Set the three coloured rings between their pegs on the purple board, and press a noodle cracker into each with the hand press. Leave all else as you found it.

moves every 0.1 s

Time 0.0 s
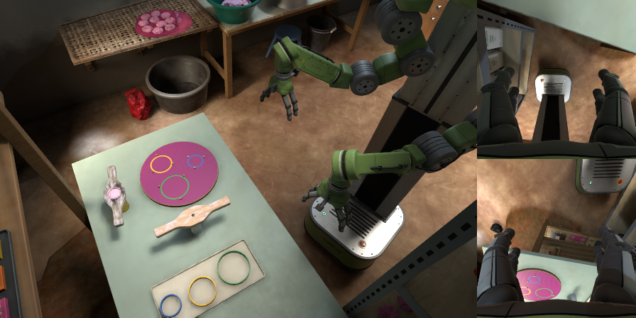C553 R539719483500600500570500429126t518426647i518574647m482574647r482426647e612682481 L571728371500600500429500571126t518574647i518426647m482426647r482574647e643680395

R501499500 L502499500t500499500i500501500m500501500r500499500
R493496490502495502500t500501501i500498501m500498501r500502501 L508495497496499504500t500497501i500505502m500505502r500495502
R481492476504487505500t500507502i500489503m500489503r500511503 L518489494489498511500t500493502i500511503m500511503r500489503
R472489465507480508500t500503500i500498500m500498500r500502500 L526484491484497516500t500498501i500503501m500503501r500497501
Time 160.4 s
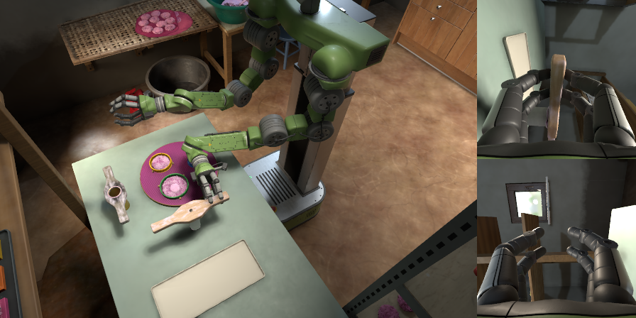C553 R386705459403500474500600500036t518474647i518526647m482526647r482474647e500737521 L481731381538502408504400499013t518515643i518487643m482485643r482513643e533719450

L502499501500499501500
L502500501
L502506501
L501513501
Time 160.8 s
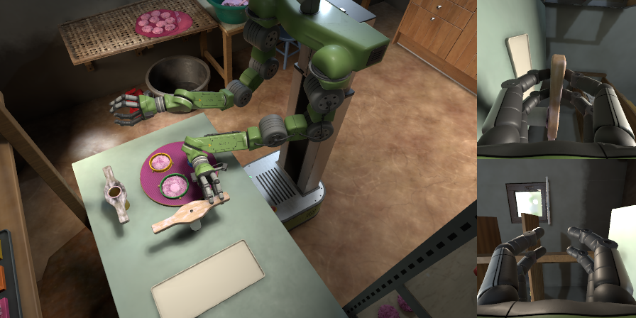C553 R386705459403500474500600500036t518474647i518526647m482526647r482474647e500737521 L481733381539503408505400499013t518515643i518487643m482485643r482513643e533719450

L501516501
L501514500
L501511500
L501509501t500490496i500514494m500518493r500484493
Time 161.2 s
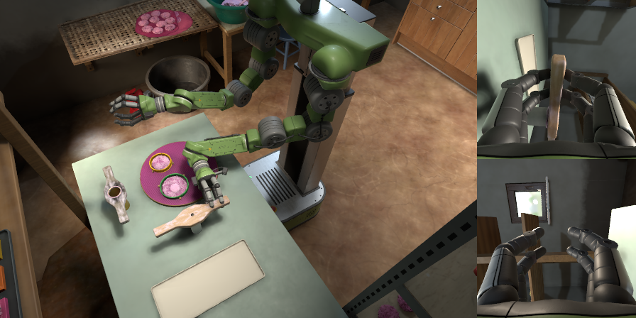C553 R386705459403500474500600500036t518474647i518526647m482526647r482474647e500737521 L481739381539503408505400499013t518515643i518487643m482485643r482513643e532722450

Lt500497499i500505498m500506498r500494498
Lt500501500i500499500m500499500r500501500
Lt500501500i500499500
Lt500502500i500499500m500498500r500501500
Lt500502500i500498500m500498500r500501500
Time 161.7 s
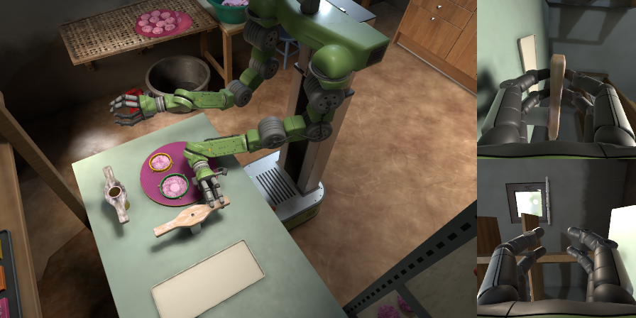C553 R386705459403500474500600500036t518474647i518526647m482526647r482474647e500737521 L481739381539503408505400499018t518517644i518484644m482483643r482516643e532722450

Lt500506501i500493501m500494501r500506501
Lt500507502i500491502m500493502r500510502
Lt500507502i500491502m500493502r500510502
L501499500t500505502i500494502m500495502r500507502
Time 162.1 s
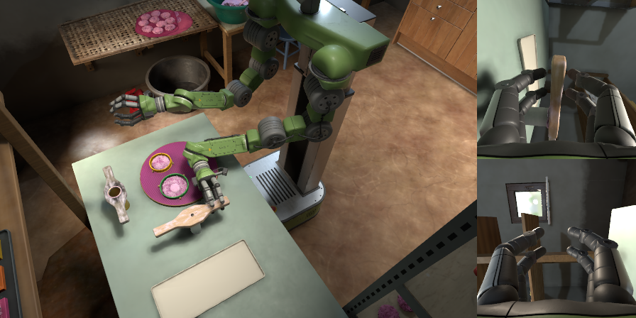C553 R386705459403500474500600500036t518474647i518526647m482526647r482474647e500737521 L481739381539503408505400499034t518525646i518475645m482476645r482525645e532722450

Li500496501m500496501
Lt500502501r500502501
Lt500501500
hold
R499499509500502501500 L499499506
